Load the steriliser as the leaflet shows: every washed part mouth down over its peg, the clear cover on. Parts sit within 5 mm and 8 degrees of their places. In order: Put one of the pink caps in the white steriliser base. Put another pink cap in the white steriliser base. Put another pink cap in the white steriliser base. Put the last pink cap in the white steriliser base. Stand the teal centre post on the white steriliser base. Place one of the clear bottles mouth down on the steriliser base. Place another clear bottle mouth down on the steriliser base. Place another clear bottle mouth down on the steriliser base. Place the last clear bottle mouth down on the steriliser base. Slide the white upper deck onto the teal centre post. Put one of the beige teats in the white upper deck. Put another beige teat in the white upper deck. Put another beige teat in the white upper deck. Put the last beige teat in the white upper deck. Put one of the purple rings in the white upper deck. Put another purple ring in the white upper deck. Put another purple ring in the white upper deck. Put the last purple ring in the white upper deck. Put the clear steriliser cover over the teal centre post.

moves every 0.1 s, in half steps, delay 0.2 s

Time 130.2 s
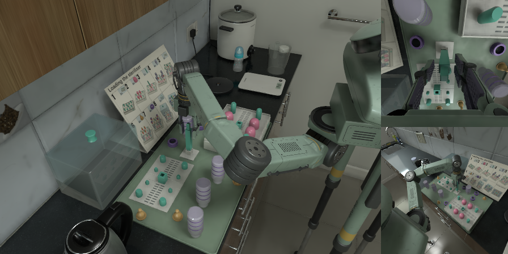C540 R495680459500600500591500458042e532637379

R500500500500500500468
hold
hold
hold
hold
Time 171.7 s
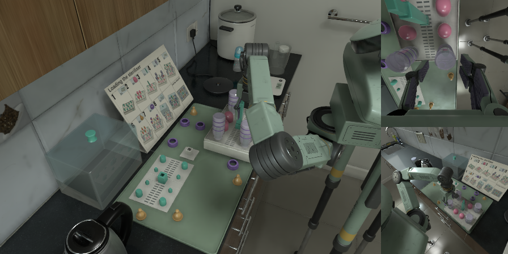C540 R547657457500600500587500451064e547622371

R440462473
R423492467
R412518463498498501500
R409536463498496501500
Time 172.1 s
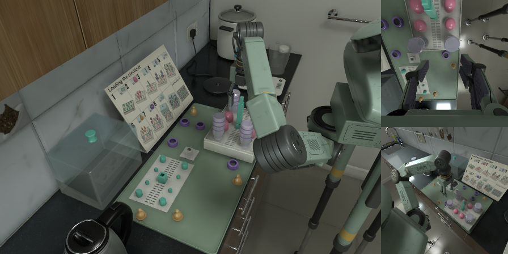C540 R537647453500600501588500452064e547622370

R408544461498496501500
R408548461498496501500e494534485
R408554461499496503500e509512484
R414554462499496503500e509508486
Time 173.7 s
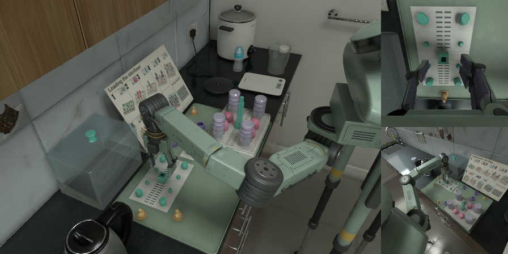C540 R471691426501600500591499459064e538645367

hold
hold
R499512498500500500484
R499524498
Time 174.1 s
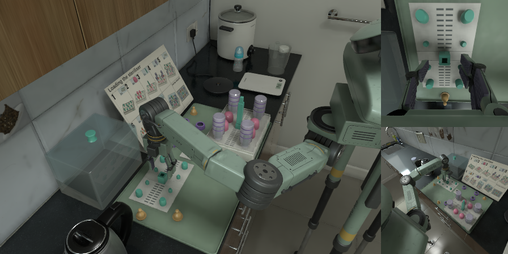C540 R471692426500600500591500459064e538645367

R500536500
R500538500
R500534500
R500524500
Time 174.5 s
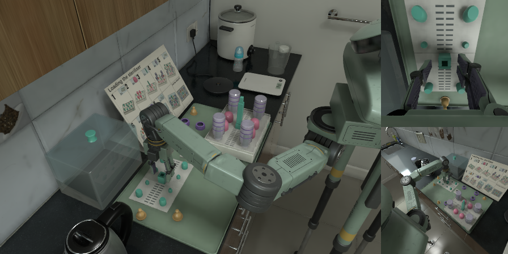C540 R471700425500600500591500459048e538648366

R500512500
hold
hold
hold
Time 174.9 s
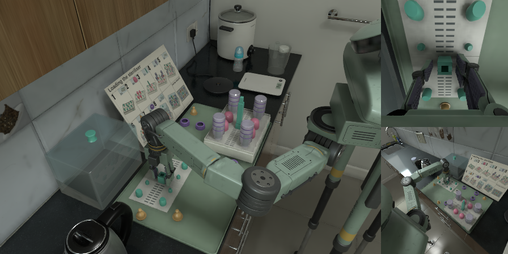C540 R471702425500600500591500459048e538650365

R500500500500500500467
hold
hold
hold
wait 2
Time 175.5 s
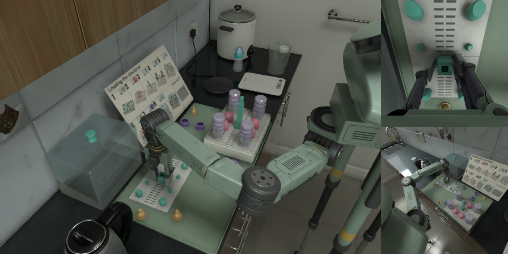C540 R471702425500600500591500459027e538650365

hold
hold
hold
hold
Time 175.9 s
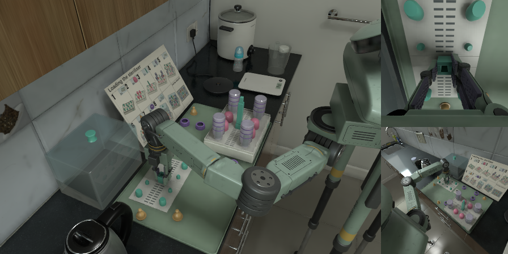C540 R471702425500600500591500459026e538650365

R500488500
R501468502
R506442506
R516420512
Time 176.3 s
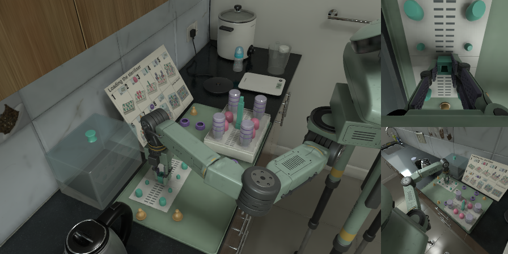C540 R471701425500600500591500459026e538648366

R527412520
R537406530
R547410536
R551420540
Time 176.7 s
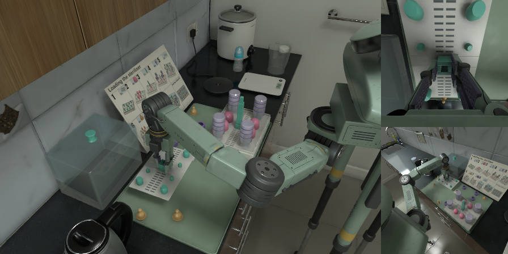C540 R475683429500600500591500459026e540639368

R555426543
R561426549500502500500
R564434552
R569440556
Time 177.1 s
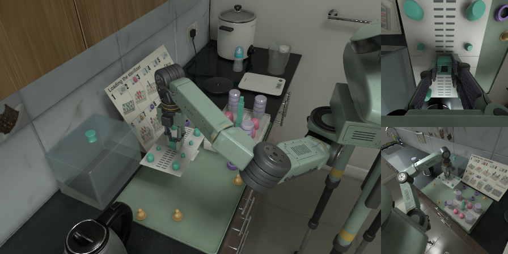C540 R486666438499600500591501459026e542629371

R572450557
R575458559501502497500
R579466562
R580472564e485490531
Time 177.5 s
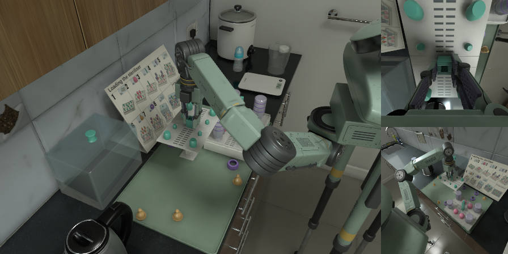C540 R502654450499600500591501458026e544621375

R581480566e480494534
R582488567500502500500e483488536
R583492565e475496543
R583496566e469502548
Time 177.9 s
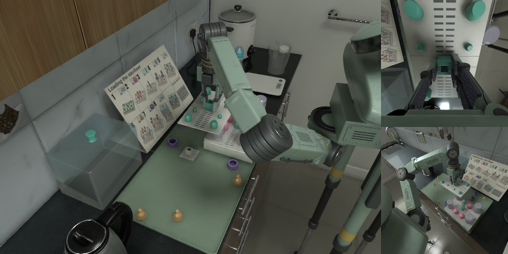C540 R519648463500600500591500458026e541618383

R580502564e464508556
R577504563501502497500e473498555
R564506552e483496548
R547508536e479510541
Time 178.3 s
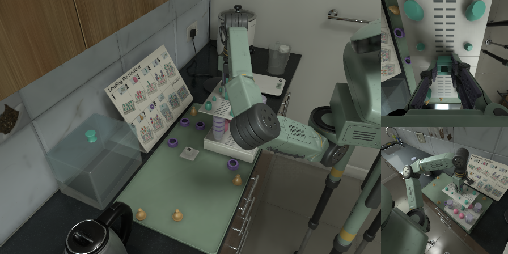C540 R537648477499600499590501457026e535618394

R527508520e478518528
R509504509e486512512
hold
hold
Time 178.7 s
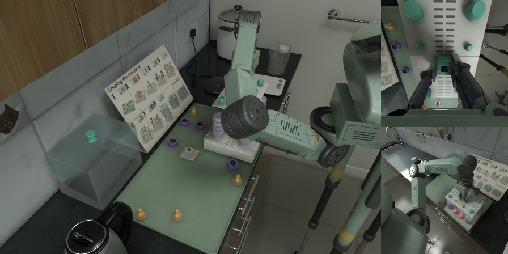C540 R546650484500600500590500456026e531619401

hold
R500502500
R500506500
R500510500
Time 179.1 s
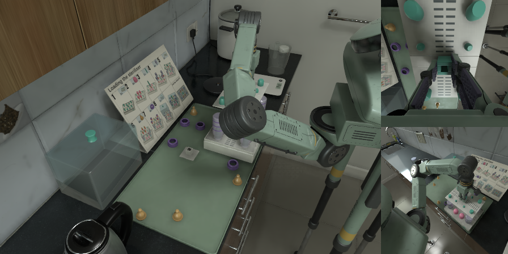C540 R546650484500600500590500456026e531620401

R499512498
R499510498502500499500
R500510500
R500510500
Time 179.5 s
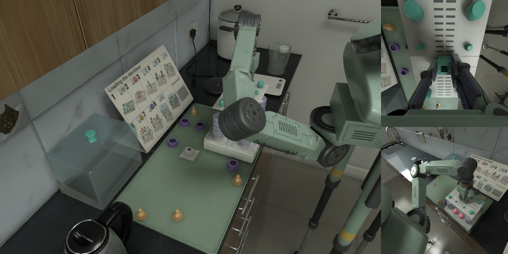C540 R546652484500600500590500456026e530621400

R500512500
R500510500
R500510500
R500510500
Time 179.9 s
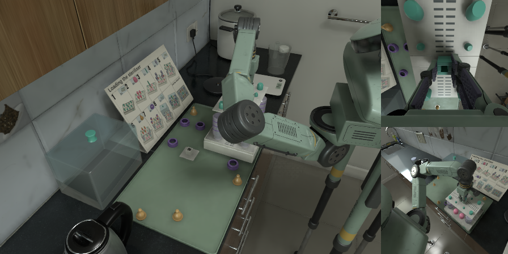C540 R546655484500600500590500456026e530622399

R500512500
R500512500
R500510500
R500508500
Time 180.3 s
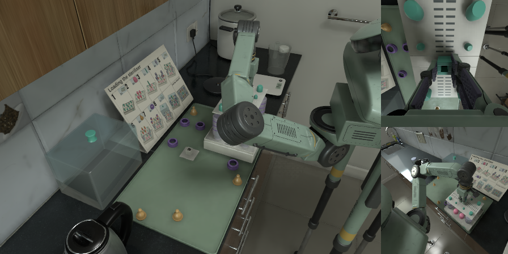C540 R546657484500600500590500456026e529623399

R500506500
hold
hold
R500502500500500500523
hold
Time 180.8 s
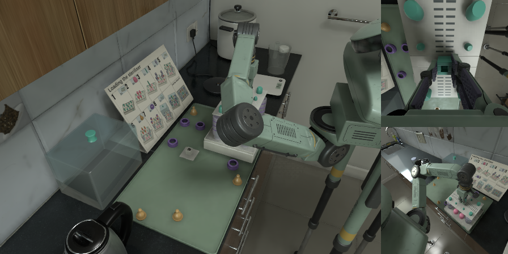C540 R546658484500600500590500456026e529624399

hold
hold
hold
hold
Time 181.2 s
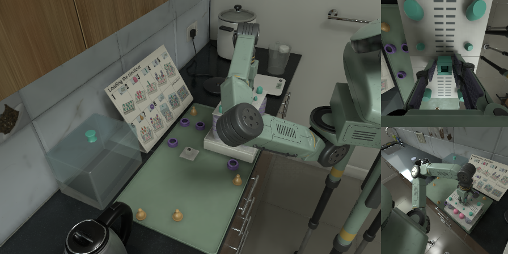C540 R546659484500600500590500456049e529624399

R500494500
R500476500
R497458495
R487448480
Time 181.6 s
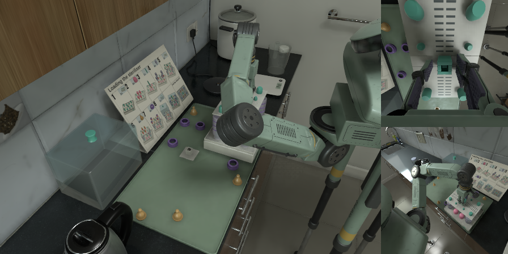C540 R546655484501600500590500456049e530623399

R474456460
R460474435
R449492418500498500500
R443508410e520534423
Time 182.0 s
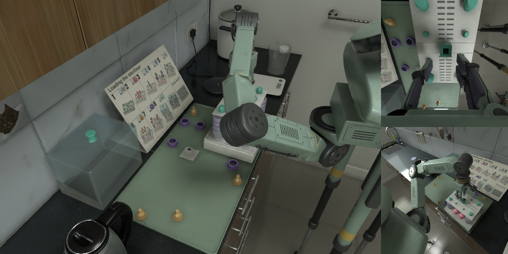C540 R540648476500600501590500456049e532623393

R444520412498498501500e538520418
R446526413e555504416
R445530411498498501500e553510421
R446534413498498501500e553512430
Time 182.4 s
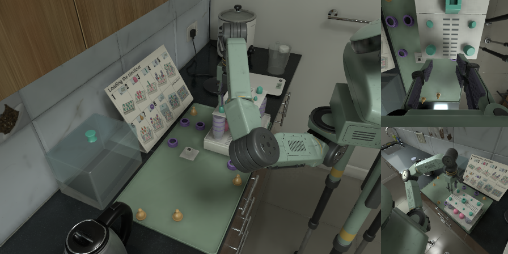C540 R528651456500600501591500458049e539628375

R447538415498498501500e549516439
R448538417498496501500e555508446
R449540418e548510454
R446542418e542516459
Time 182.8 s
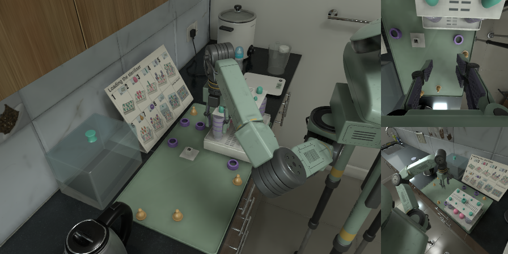C540 R515660435501600500592500460049e551632361

R446542418498498501500e541508467
R447542415e538514468
R448542417499498503500e525530471
R446544418501496502500e527512479
